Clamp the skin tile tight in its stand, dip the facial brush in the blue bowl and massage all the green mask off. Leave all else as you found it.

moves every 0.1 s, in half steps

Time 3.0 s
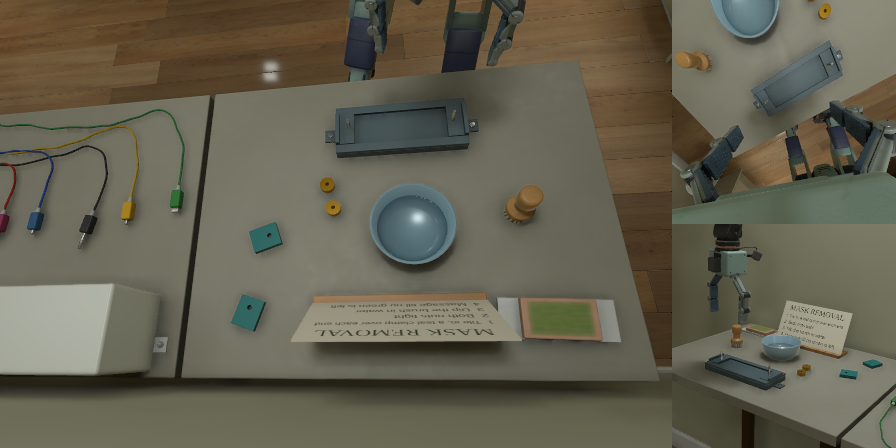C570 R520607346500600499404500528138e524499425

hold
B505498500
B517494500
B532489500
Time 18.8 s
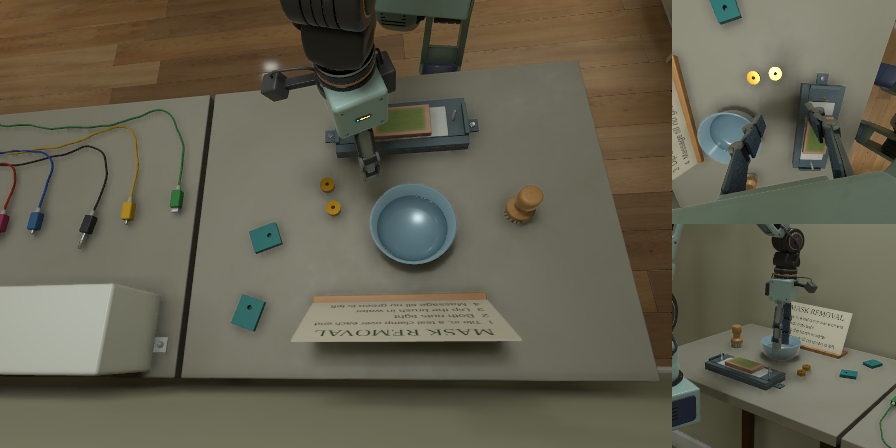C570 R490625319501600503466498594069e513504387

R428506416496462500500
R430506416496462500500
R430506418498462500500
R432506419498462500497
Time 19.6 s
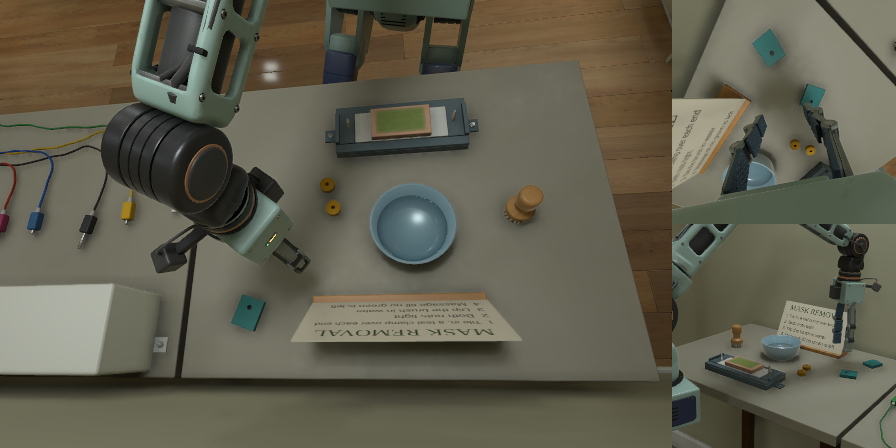C570 R462626285500600502422499563066e497526357

R430506416496462500500
R432510421496464500500
R441516430496468500497
R459530450498478502500
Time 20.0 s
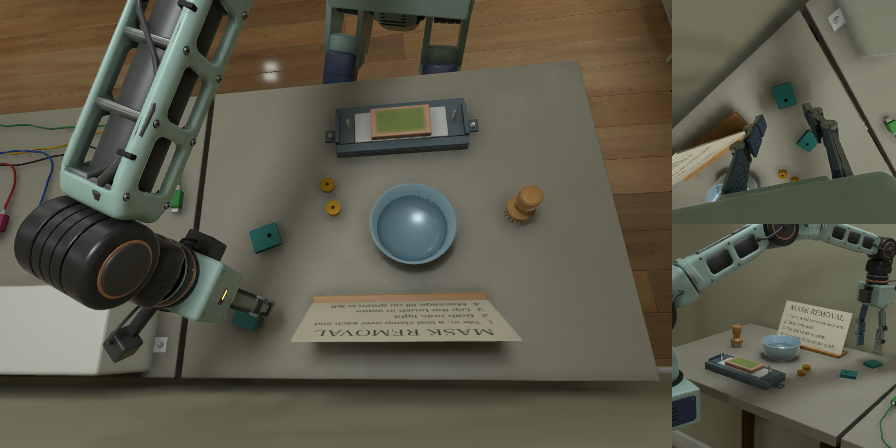C570 R448629268501600501408500539066e484546346

R479540472498488502500
R493532487
R496520496
R500512500498500500500
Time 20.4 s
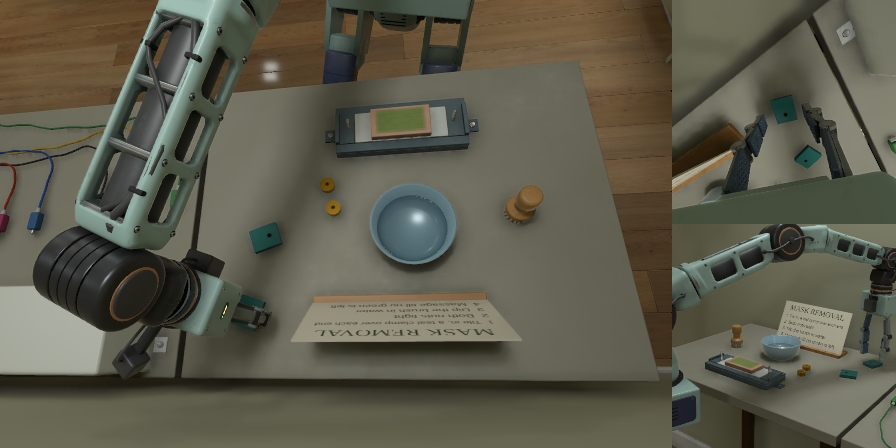C570 R445636264500600501406500534063e481555343

R502508500
hold
R500500498
hold
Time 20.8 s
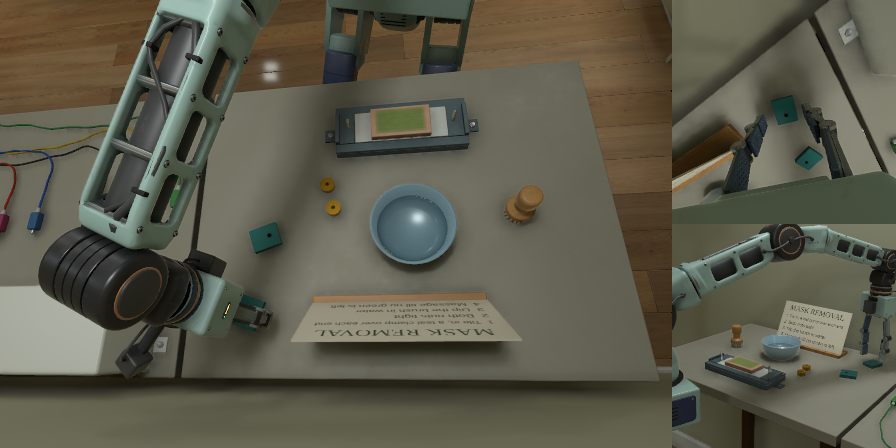C570 R445637264500600500406500534063e481555343

hold
hold
R498508500
R496516498500500500493
R496522498
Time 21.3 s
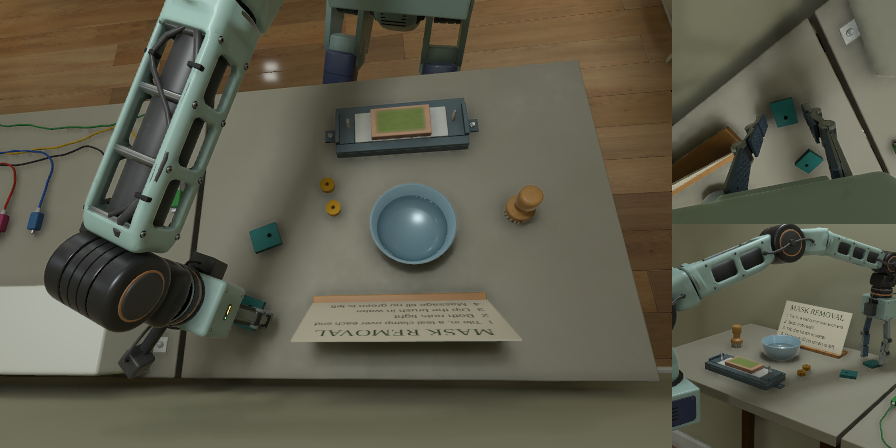C570 R444639264500600500406500534059e481556343

R498522500
R500514500
R500506500500500500478
hold
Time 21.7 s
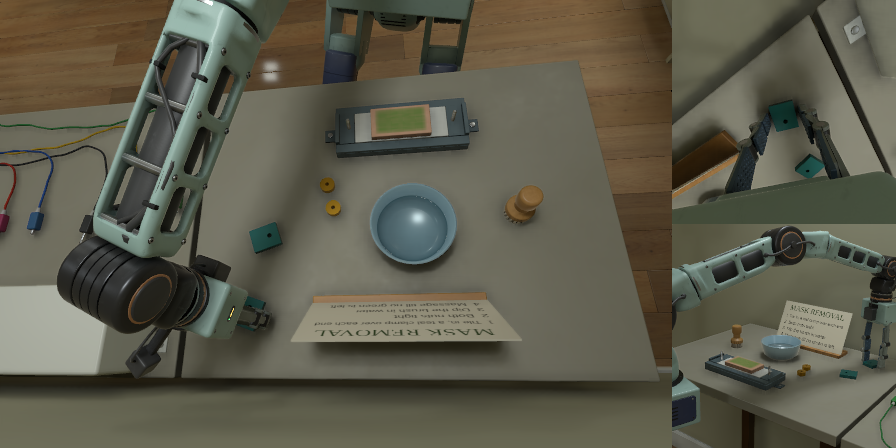C570 R444641264500600500406500534051e481557342

R500502500
hold
hold
R500488500500500500492
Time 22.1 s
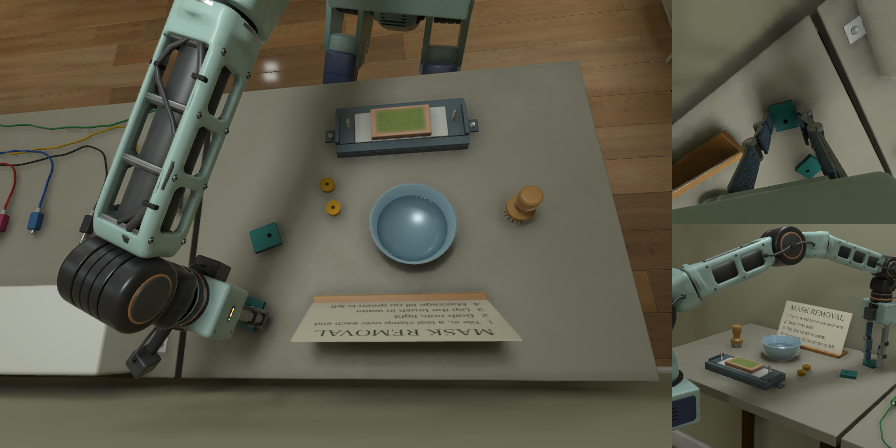C570 R444641264500600500406500534039e480557342

R504474504500496500500
R515464528500480500500
R531464553500462500500e537402536
R545470573500448500500
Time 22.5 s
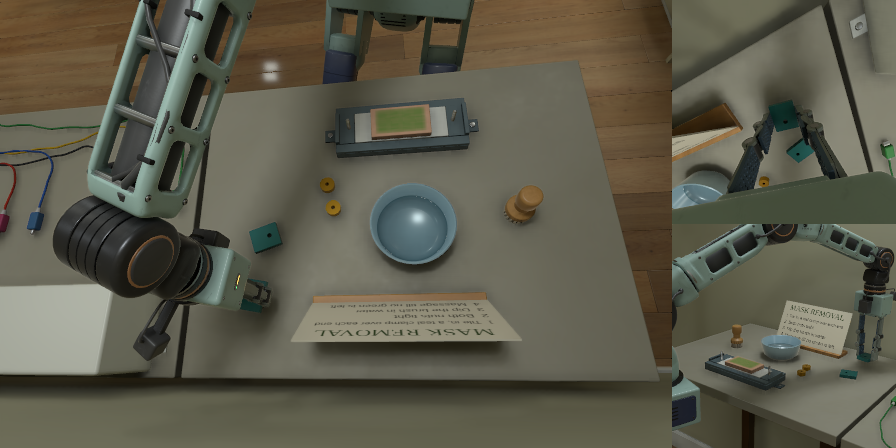C570 R449634272500600499401500514039e484544347

R552478584500440500500
R553484590502438500500
R555484594502436498500
R555486592504436498500
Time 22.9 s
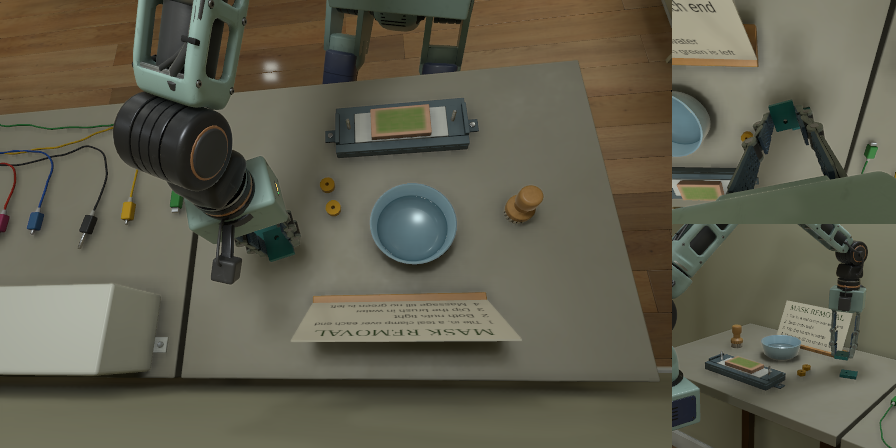C570 R460631292500600499406499467039e491523362

R553486590504438498500
R553486590502438498500
R551484592502438498500
R553484592502436500500
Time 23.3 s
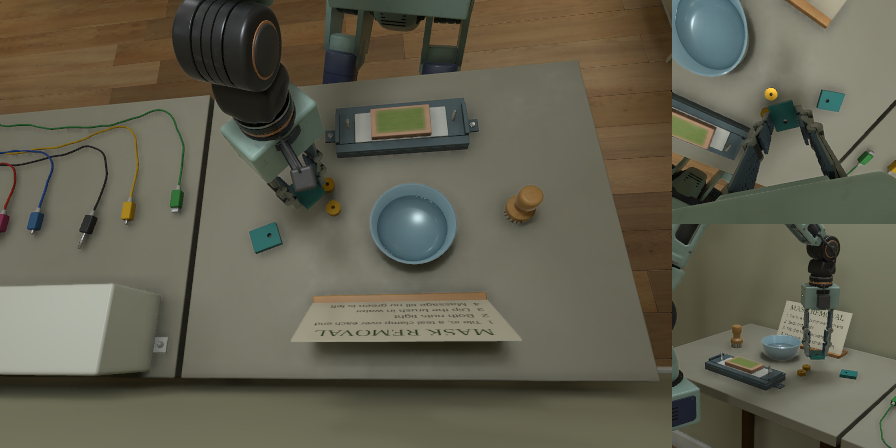C570 R472627312500600499431499427039e494510379

R553484590502436500500
R553484590502436498500
R551484588504438498500
R548486581504442498500
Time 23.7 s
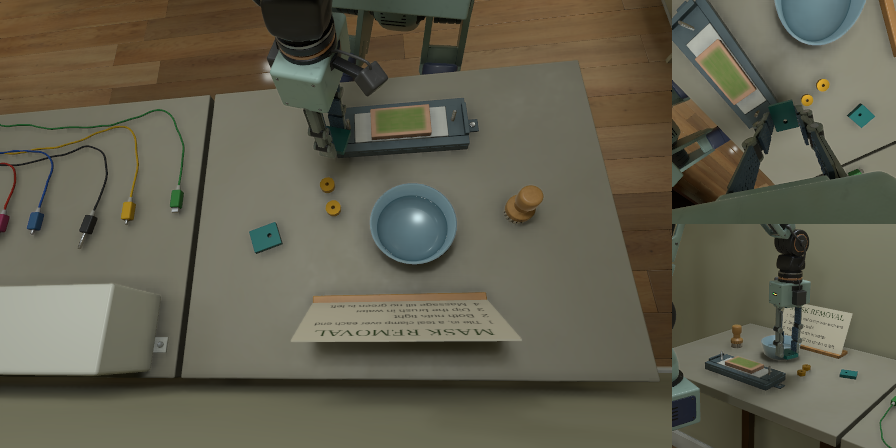C570 R483624331499600499473499404039e499501397

R543490573502448498500
R533502554502464498500
R521516532502478498500
R509522513502488498500
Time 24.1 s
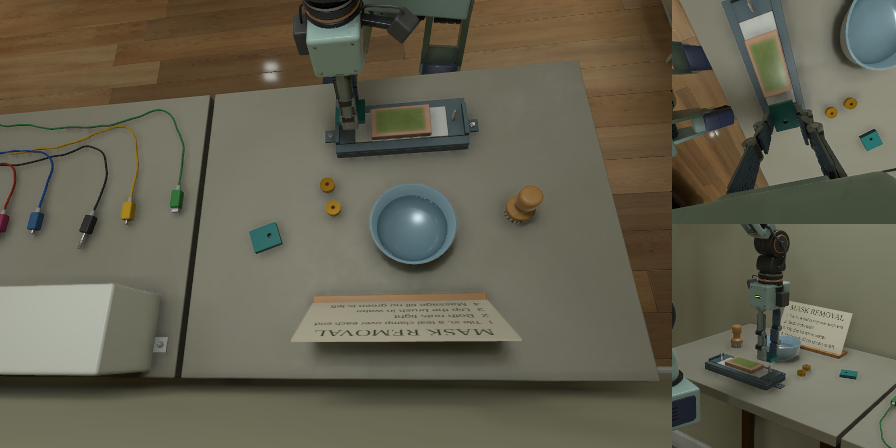C570 R489626342500600500498500400039e503498406

R502518504
R500512500
R500506500
R500502500
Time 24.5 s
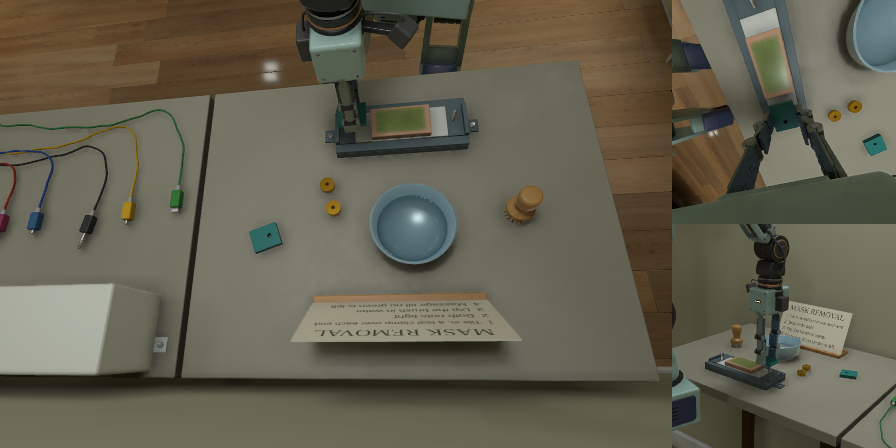C570 R489628342500600500499500400039e502499405

hold
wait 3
R500504500498500502500
R500510500
R500514500
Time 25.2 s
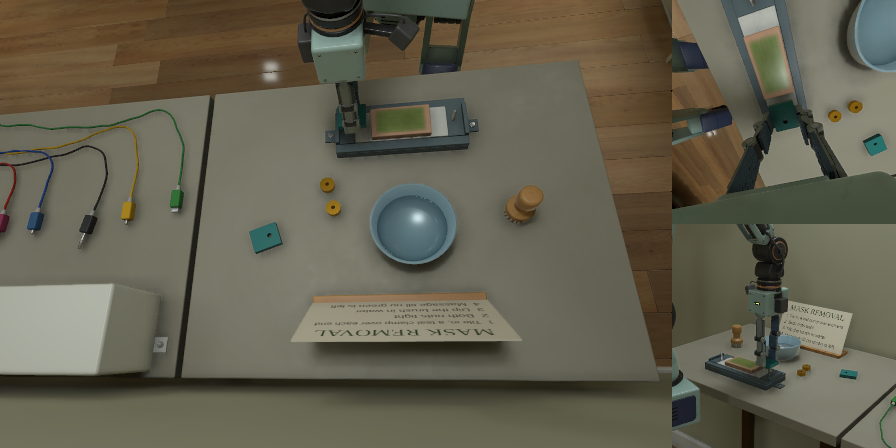C570 R489629342500600499499499400039e502499404

R500516500
R500520500
R500524500
R500524500
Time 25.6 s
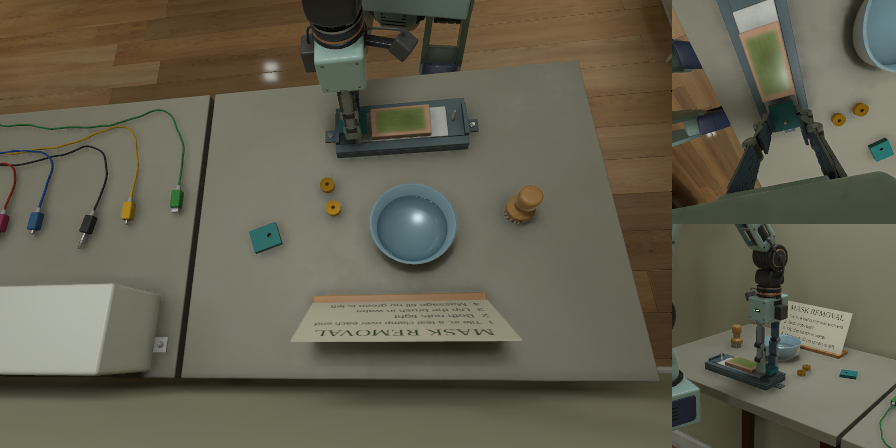C570 R489634342500600499499499400039e501500401

R500520500
R500512500
hold
hold
R500502502500500500517
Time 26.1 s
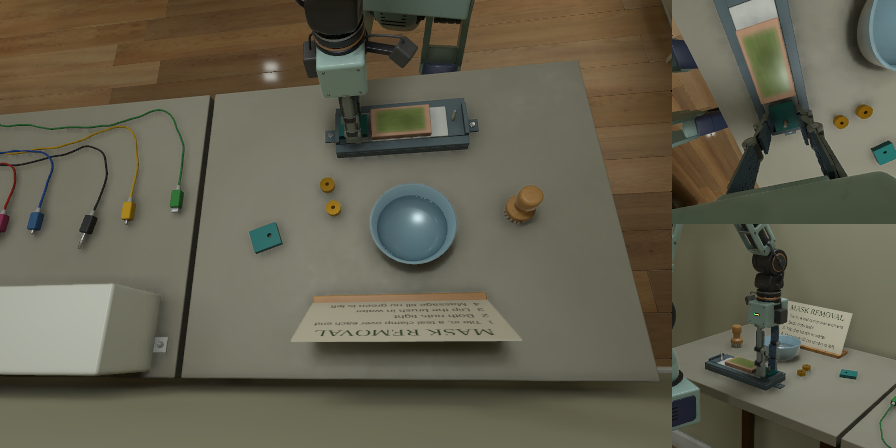C570 R489636342499600499499499400039e501500399

hold
R500500500
hold
hold
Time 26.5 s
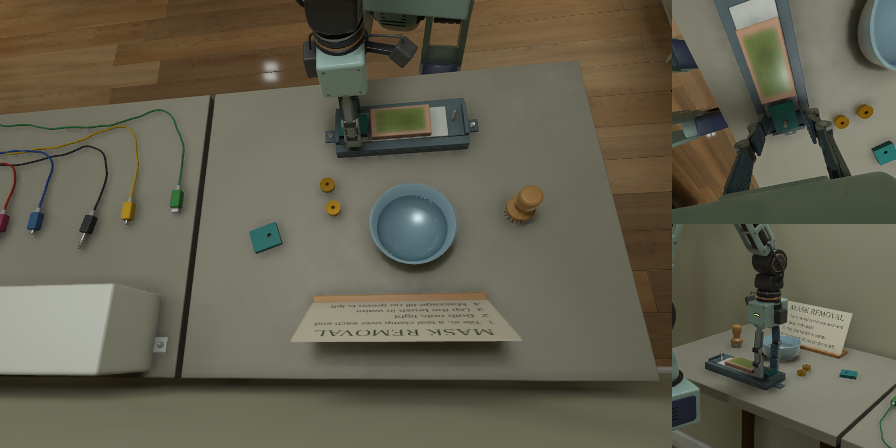C570 R489636342499600499499499400056e501500399

hold
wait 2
R500486500
R498472498
R484458482500496500500
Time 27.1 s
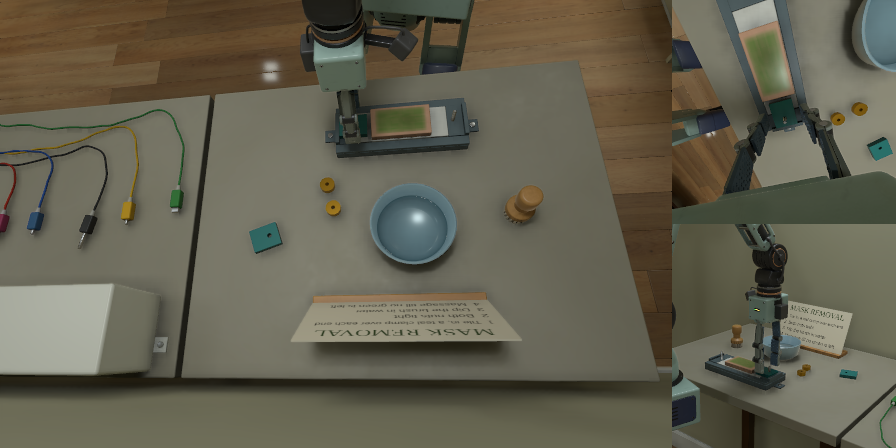C570 R489632341499600499499499400056e501500401

R468452463500492500503
R450468441500488500500
R437492425500486500500
R432504421502484498500
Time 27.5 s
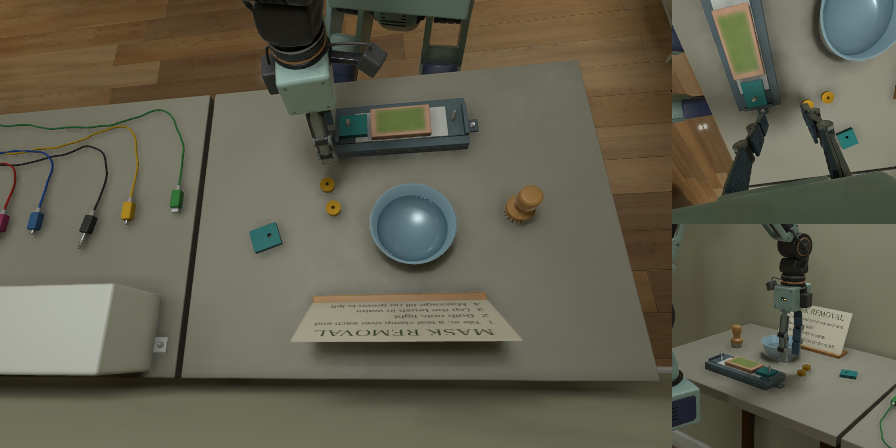C570 R477627327500600500509500400059e497502396

R430504420500484500500
R432502421498484500500
R432502421500484500504
R432504421500484502500
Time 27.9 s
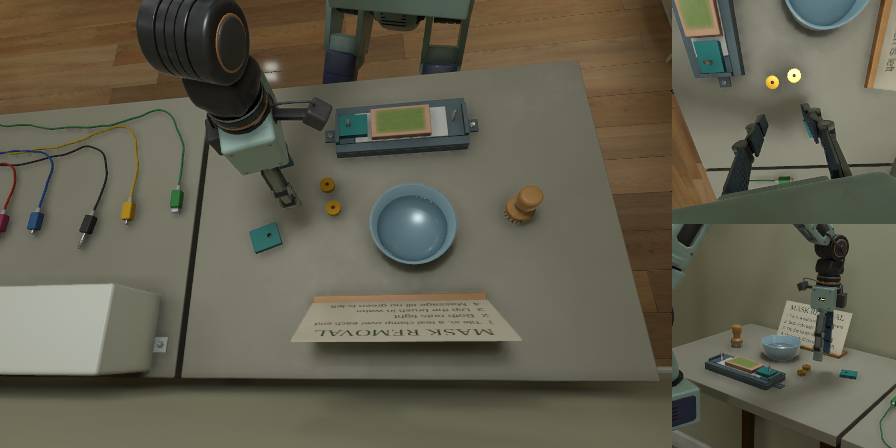C570 R462627310501600501521501402063e488510381

R436506423498484502503e466546442
R441518432498486500500e468548444
R450532443498488500500
R469538465498492502500
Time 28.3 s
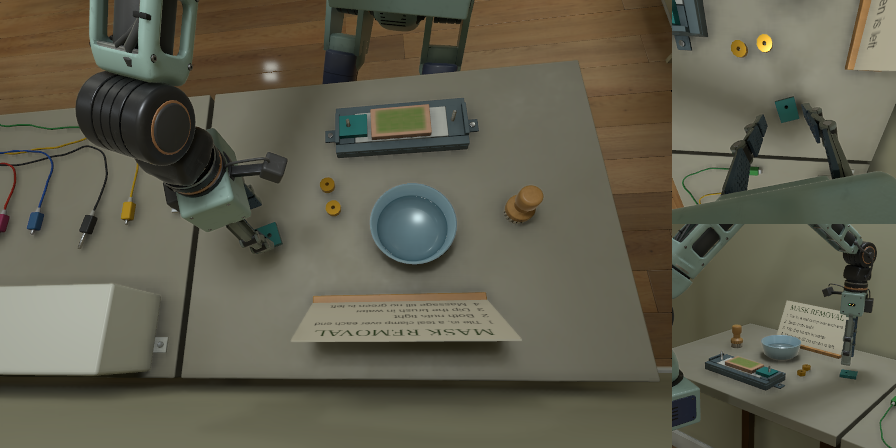C570 R450632296501600501531501405064e480521368

R489536487
R500524498
R502514500
hold
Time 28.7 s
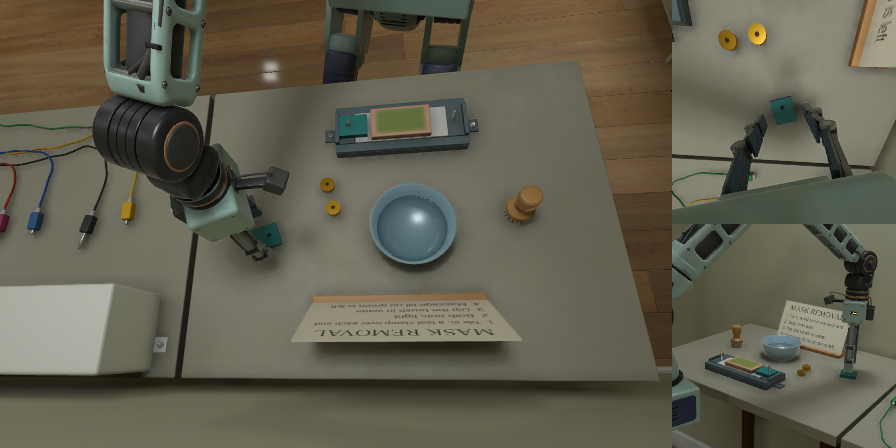C570 R450636295500600500532500405064e478524366

R500502500
hold
R500500500
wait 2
R500508500
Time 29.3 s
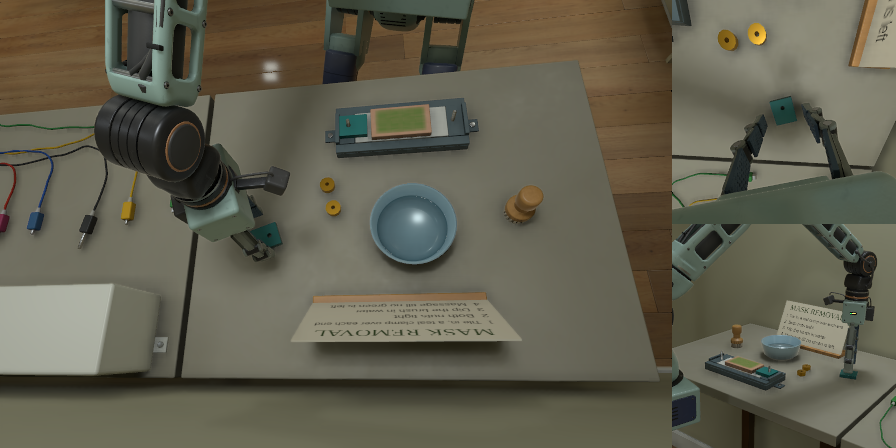C570 R450636295500600500532500405064e478524366

R500518502500500500493
R502524502
R502522500
R500514500
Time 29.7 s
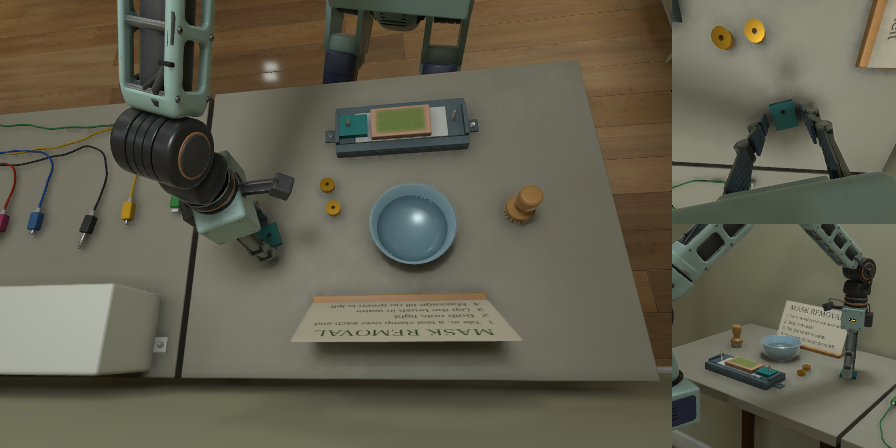C570 R450641295500600500532500405057e478525364

R500506500500500500478
R500504500
hold
hold
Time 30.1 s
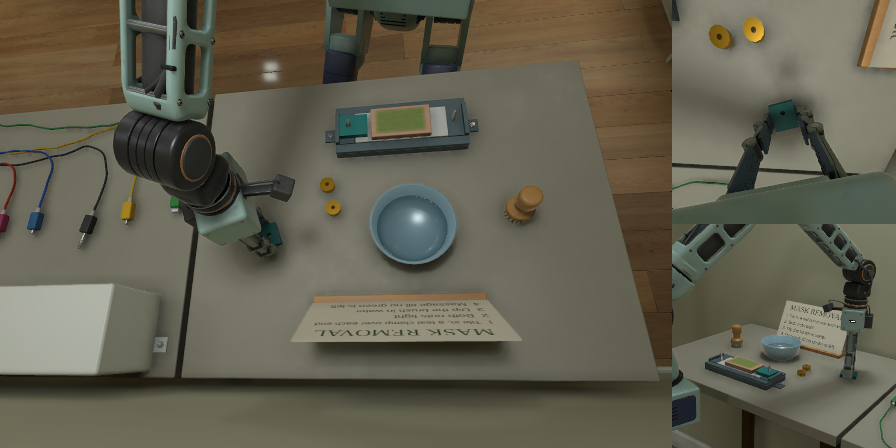C570 R450642295500600500532500405039e477526364

R500488500500502500492
R506472503
R530462517500504500500
R561464534500506500500
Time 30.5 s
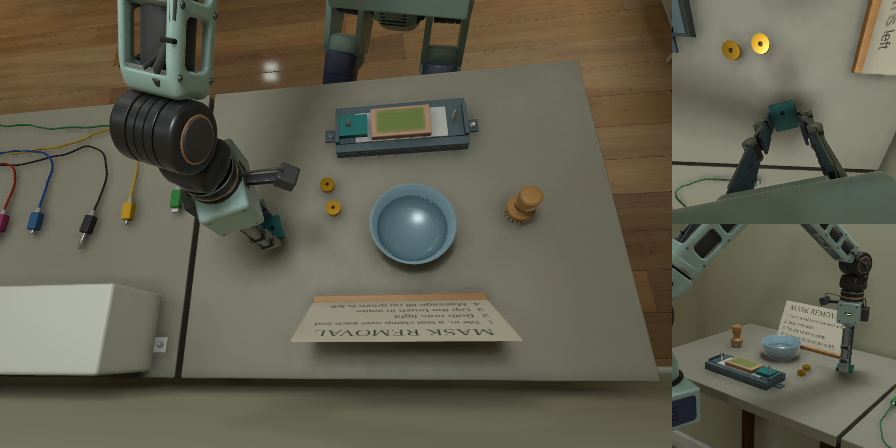C570 R454636298500600500529500404039e480522367

R580472544500508500500
R589480549502510500500
R591484552502512498500
R591484554502512498500
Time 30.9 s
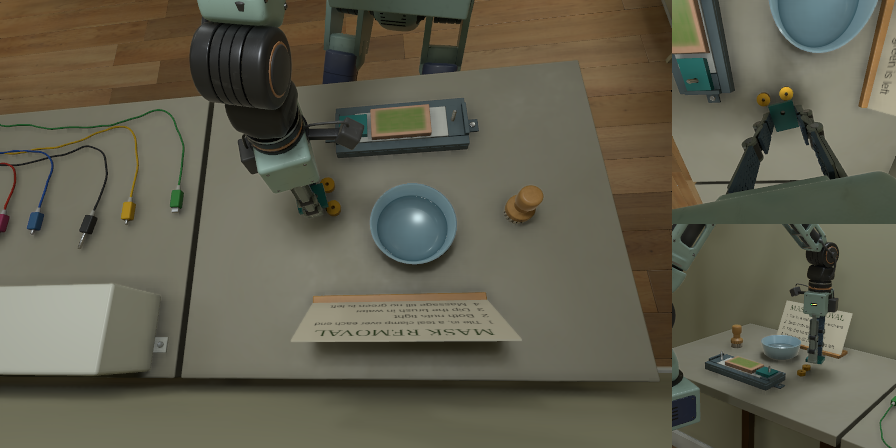C570 R474632309500600499521500402039e490512377

R591484552502510500500
R593484552502510500500
R591484552500510498500
R591484552500512498500
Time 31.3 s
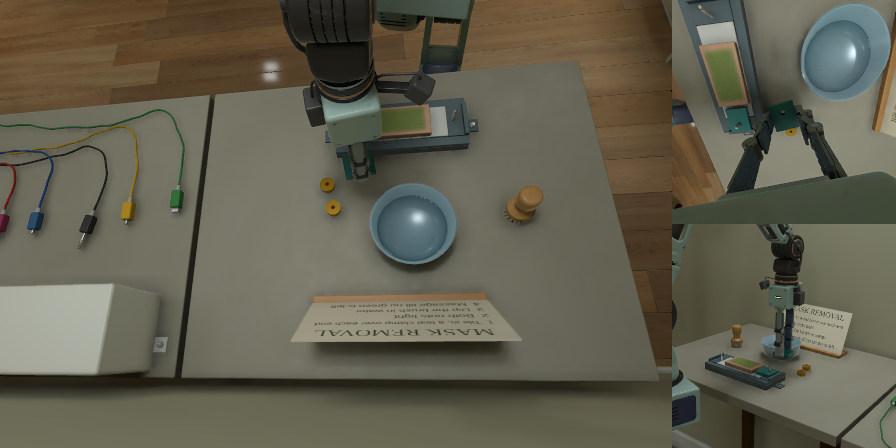C570 R491629319499600499515500401039e500504387

R593484552502512498500
R593484552502510500500
R589484551502510500500
R591484552500510498500
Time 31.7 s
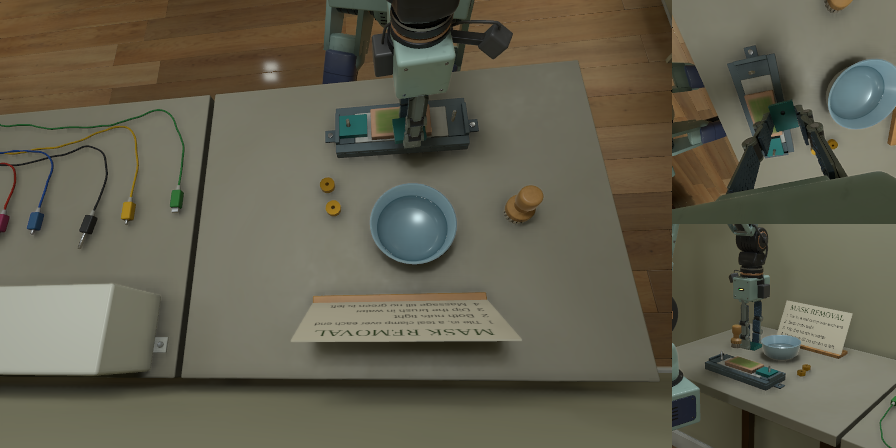C570 R514625333499600500505500400039e507500399

R587488549500510498500
R580492544502510498500
R551508529502506498500
R527524515
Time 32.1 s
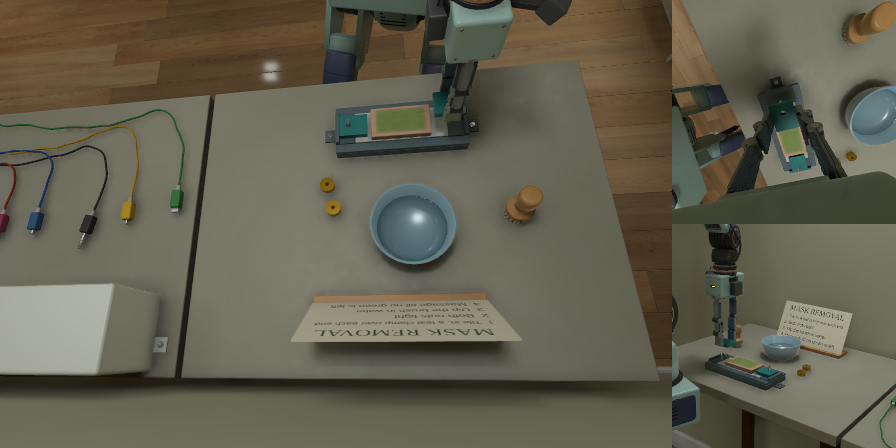C570 R528625341500600500499500400039e510498405

R510524505500502498500
R502514500
R498506500500500500500
hold
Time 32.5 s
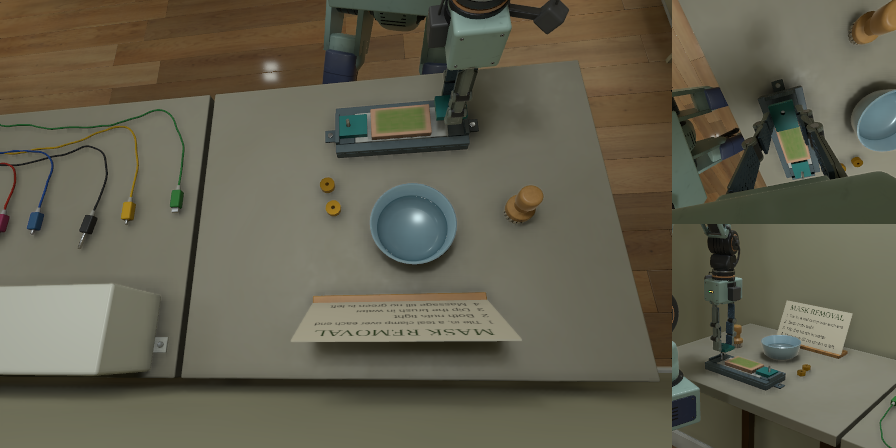C570 R529628341500600500498500400039e510499403

R500500498
hold
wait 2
R500506500
R502510500
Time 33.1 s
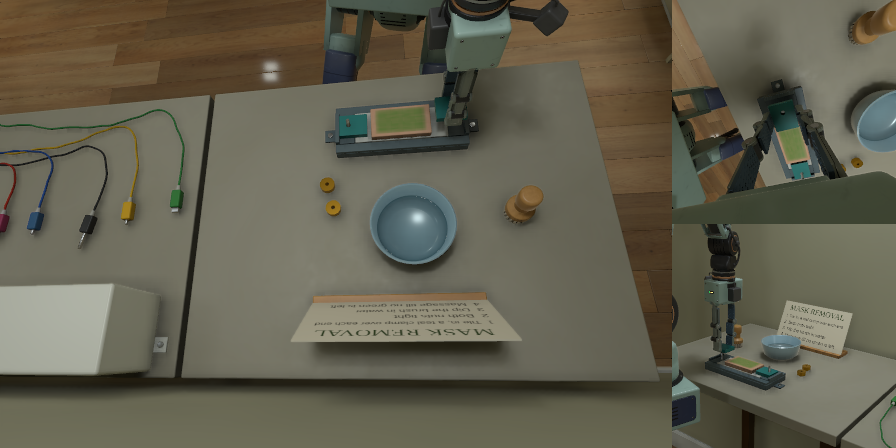C570 R529629341500600500498500400039e510499402

R502514500
R500516500
R500522502
R500534502
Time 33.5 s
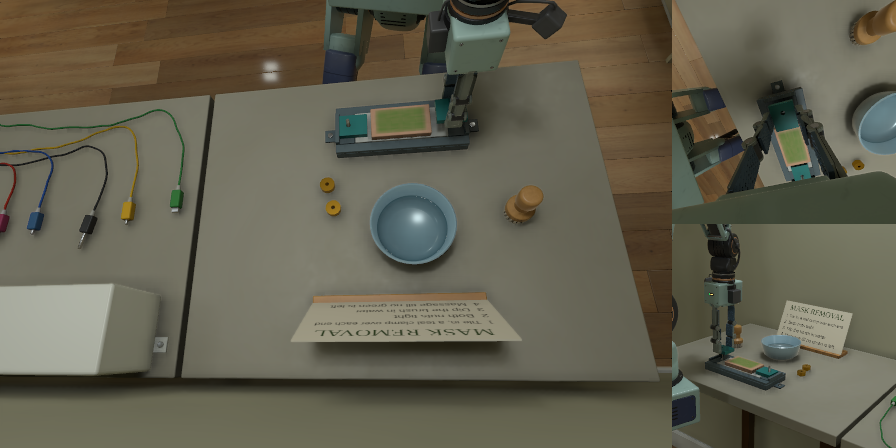C570 R529630341501600500499500400039e510499401

R500544502500500500500
R500546498
R500514500
hold
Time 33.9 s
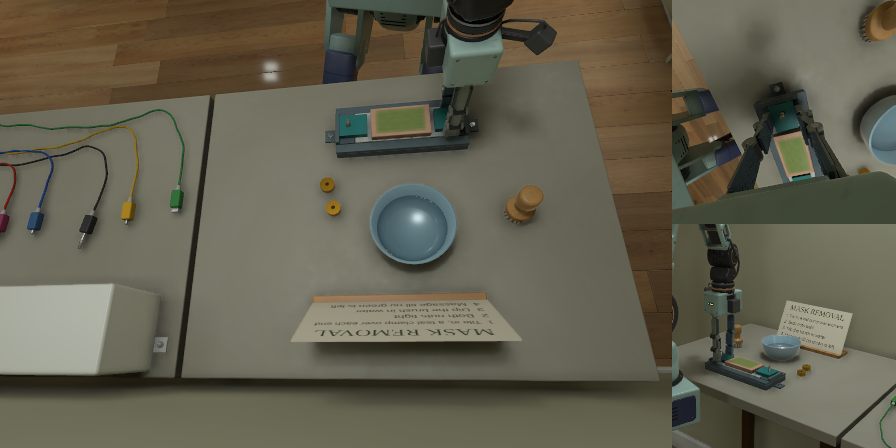C570 R529636341500600499499499400039e511501396

hold
R500502500500500500517
hold
hold
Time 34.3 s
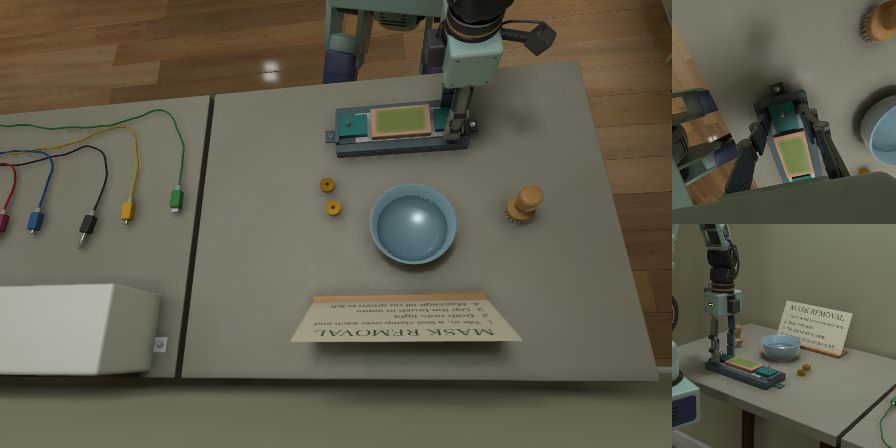C570 R529637341500600499499499400057e511501396

hold
hold
hold
R498484500
R494468497500502500500
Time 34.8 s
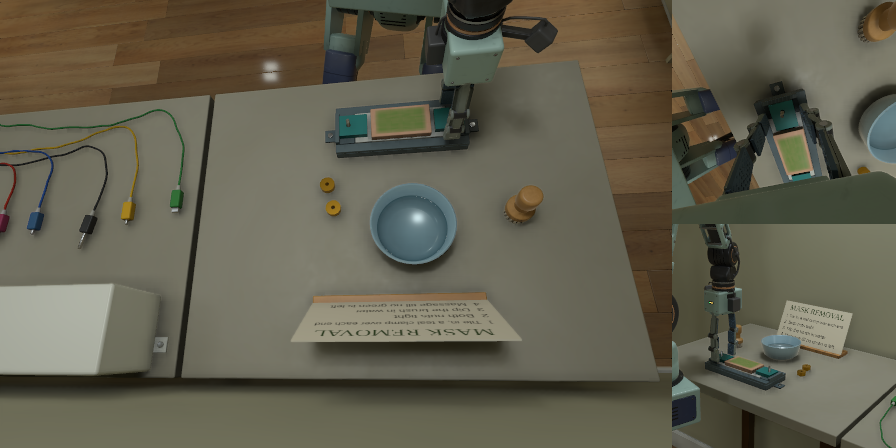C570 R529634341500600499498499400056e511500397

R475456487500514500500
R450456477502528500496
R425476468502542500500
R408496458500552500495
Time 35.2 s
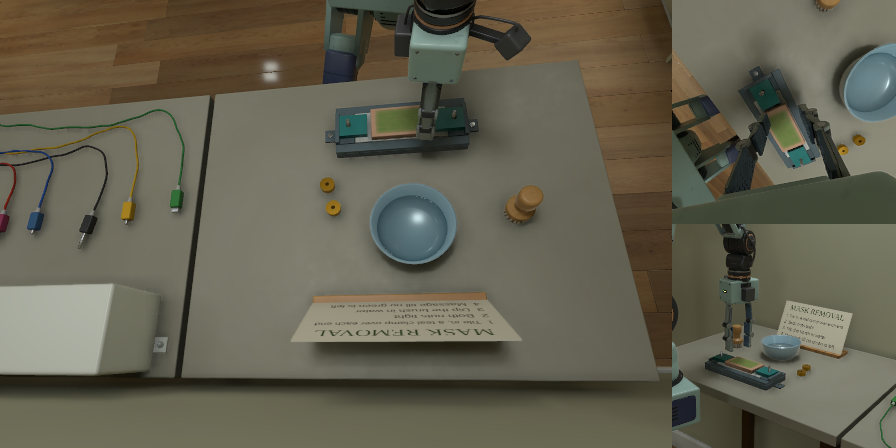C570 R516627335501600500474500403051e508499401

R402508456500554500500
R400508456500556502497
R400508458500554502500
R402508456500554502500
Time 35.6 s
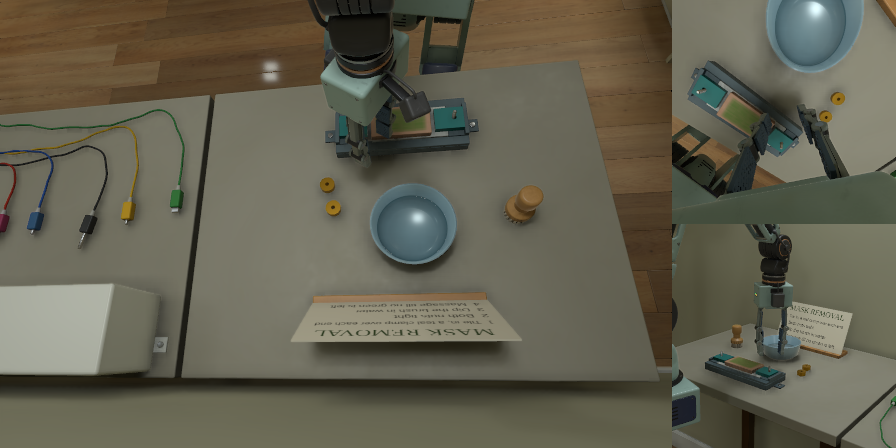C570 R495629325501600500437500422048e503502393

R404508458500552502500
R414508461500548502500
R437516471500536502500
R458524482500524502497
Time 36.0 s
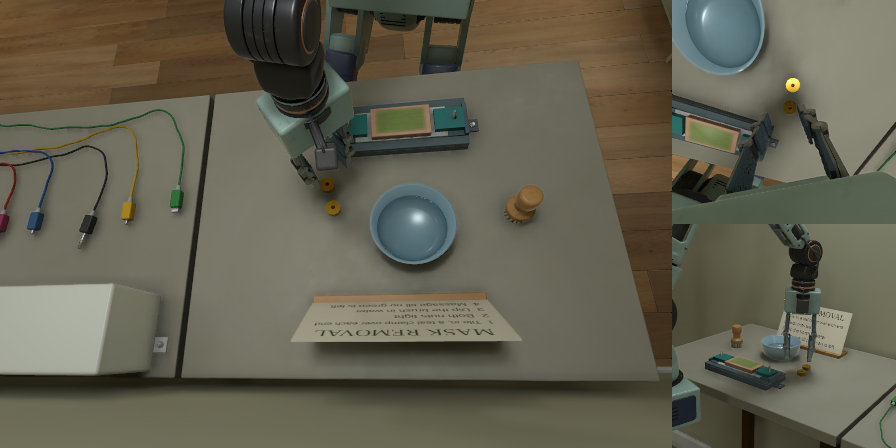C570 R478632318501600501416501446048e498506383

R481524492
R494520497
R500514500
hold
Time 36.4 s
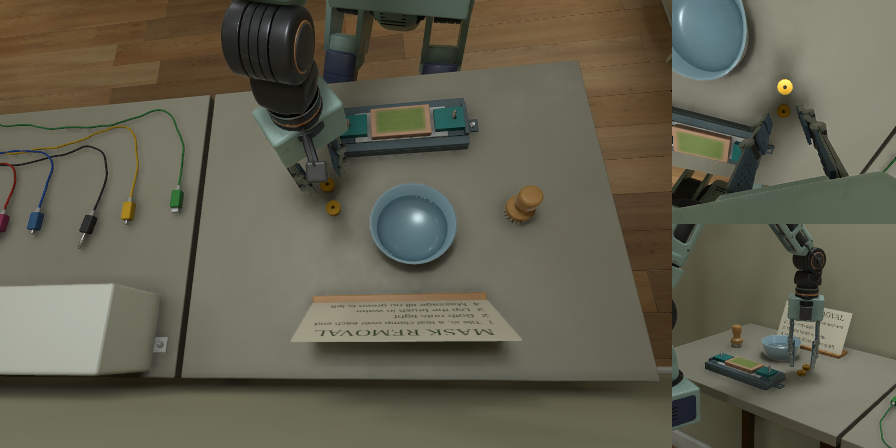C570 R476636317500600500414500449045e497508380

R502502500
R502502500500502500500
hold
hold
hold
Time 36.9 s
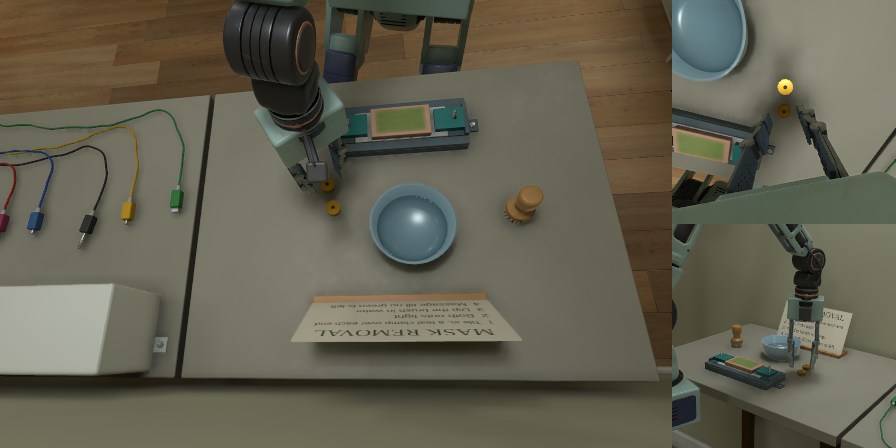C570 R477636317500600500414500449045e497509380

R500508498
R500520498500502500496
R502526500
R502524502
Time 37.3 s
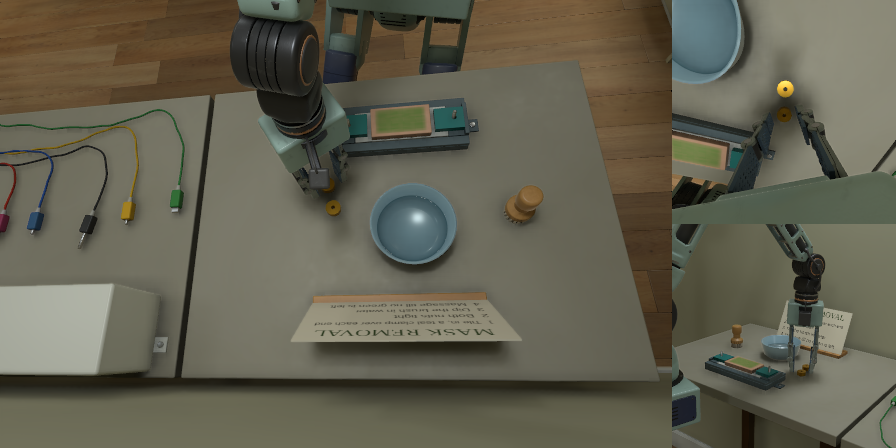C570 R477640317500600500413500450041e496510377

R500516500
R500508500500500500478
R500504500
hold
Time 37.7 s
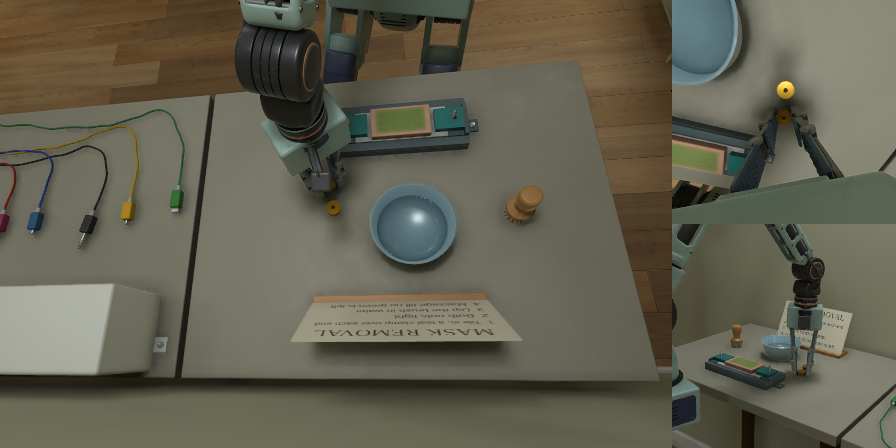C570 R477642317500600500413500450025e496511376

hold
R500486500
R500470502500496500492
R505450511500476500500
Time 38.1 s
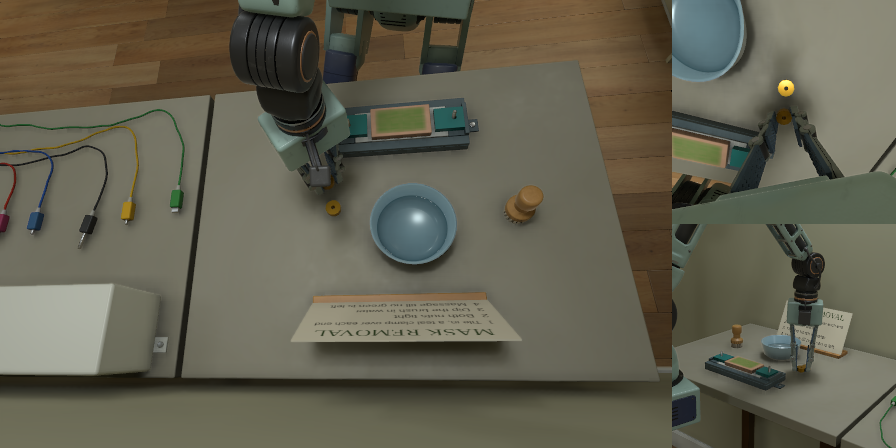C570 R477637317500600500415500447024e496509378

R510442521500452500500
R515454534500428500500
R518474542500412498500
R519482546500404498500
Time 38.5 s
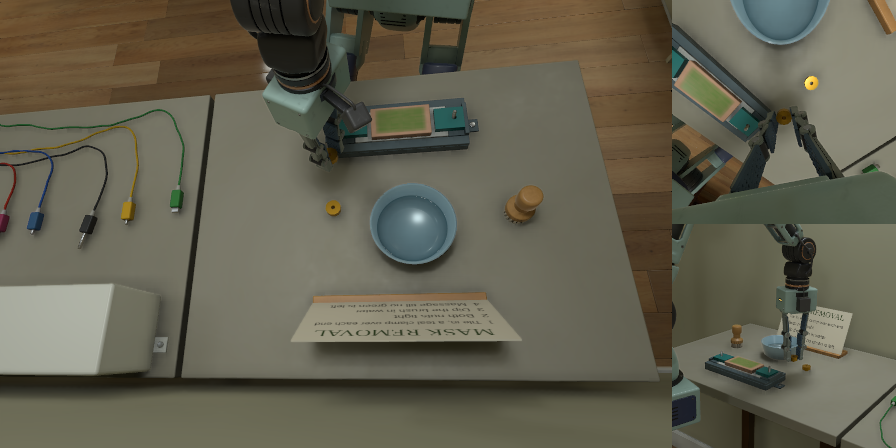C570 R480629325500600499458499409024e497504390

R519482546500404500500
R520482544502404500500
R520482544502404500500
R518482544502406498500
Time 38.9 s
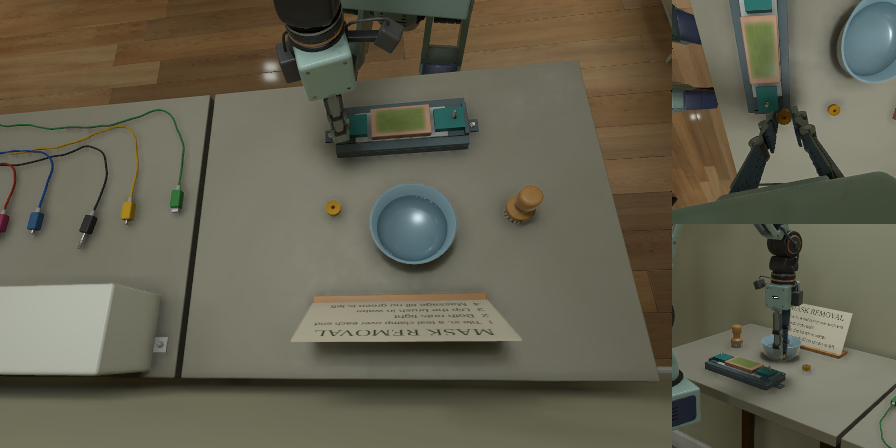C570 R484625335499600500529500404024e499500400

R518486540500412498500
R515498532500430498500
R510512523502450500500
R505518511502474500500
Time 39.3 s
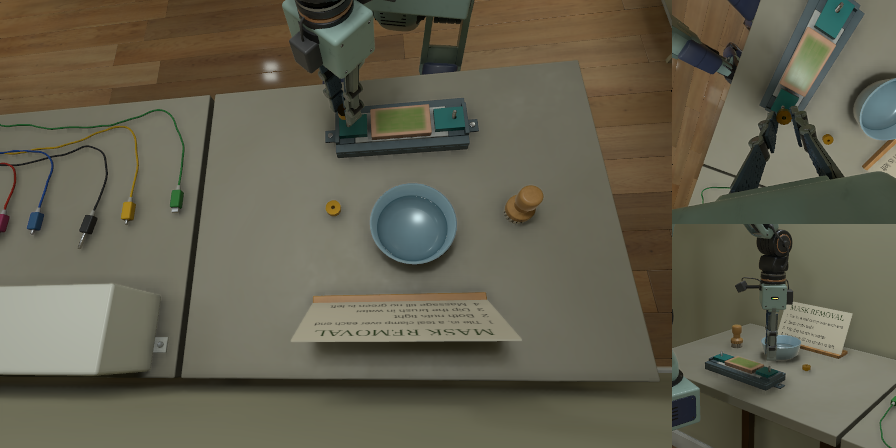C570 R487625342500600500569500428024e502498406

R502518502
R500514500
hold
R500502500
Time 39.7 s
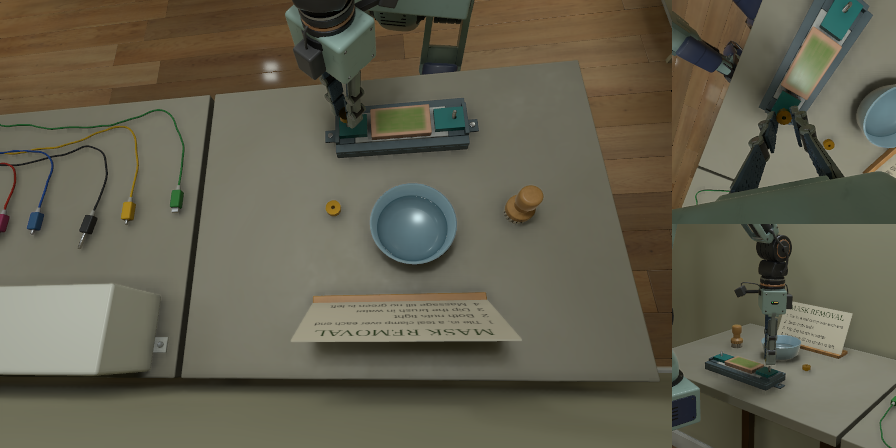C570 R487628342500600500570500428024e501499405

hold
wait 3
R498504500
R498508502
R500510502
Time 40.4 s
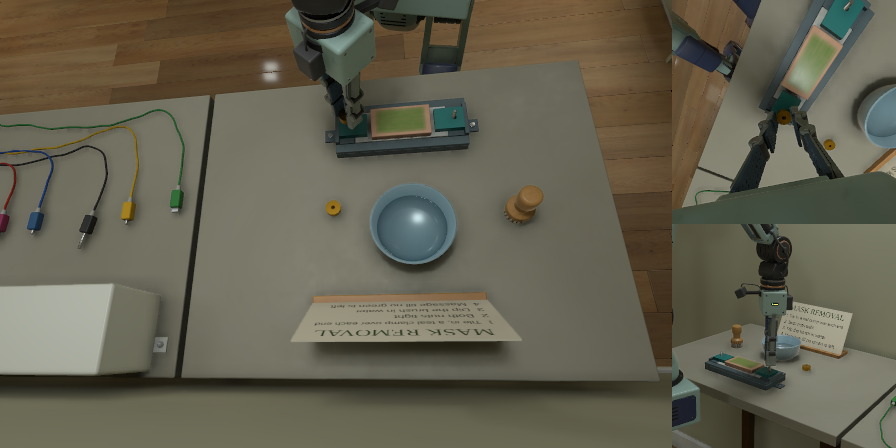C570 R487628342500600500570500428024e500499404

R500510502
R500510500500498500500
R500508500
hold
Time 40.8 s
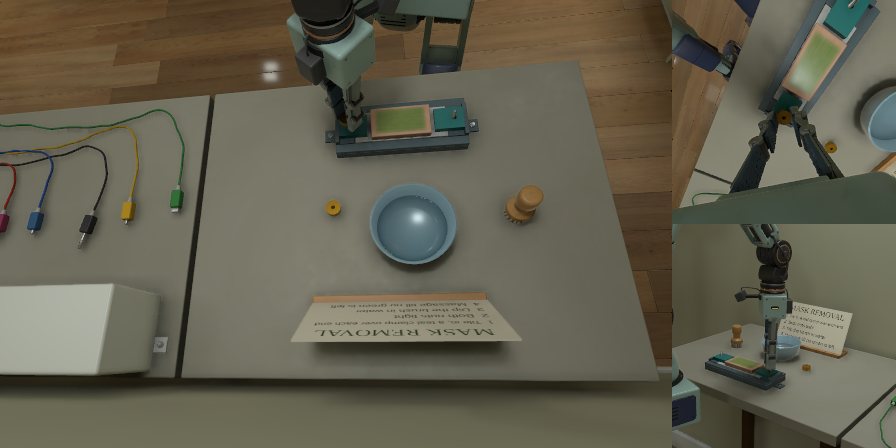C570 R487631342500600500570500429024e499499403

hold
hold
R500504500
R500508500
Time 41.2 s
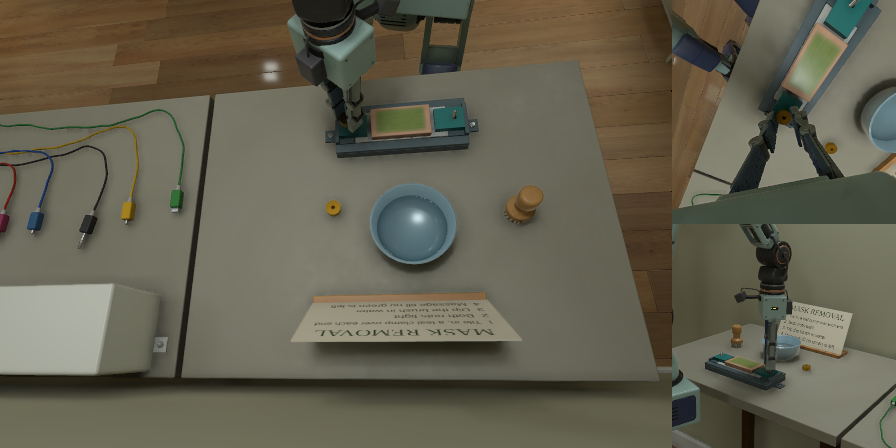C570 R487632342500600500570500429024e499499402

R500510500
R500508500500504500490
R500504500500524500500
R500504500500550500500
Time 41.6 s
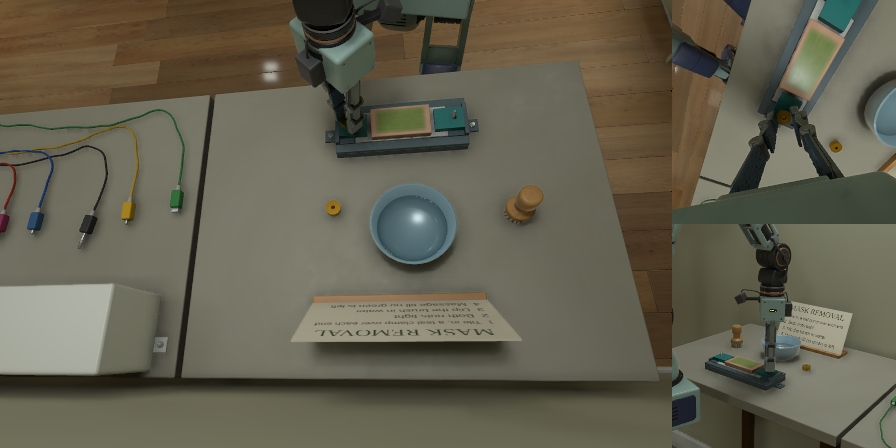C570 R487632342500600500561500420024e499500401

R500504500500578500500
R500504500500596500500
R500504500500606500500
R500504500500606502500
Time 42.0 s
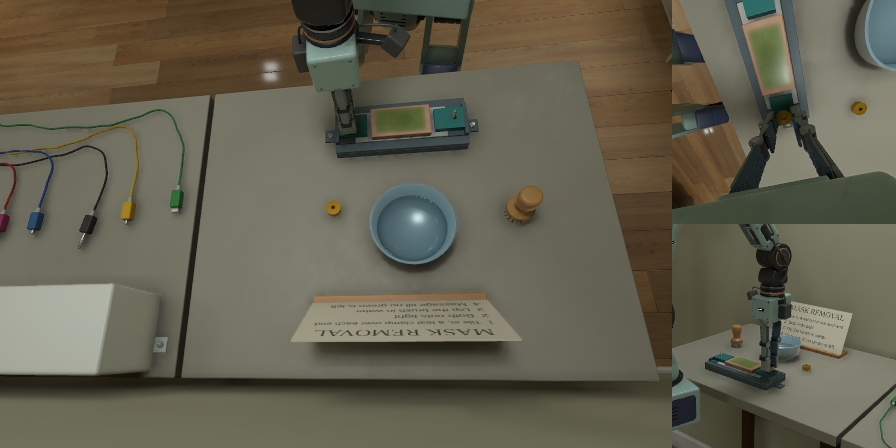C570 R487632342500600500503500400024e500500401

R500504500500606502500
R500504500500608500500
R500504500500606500500
R500504500500606500500
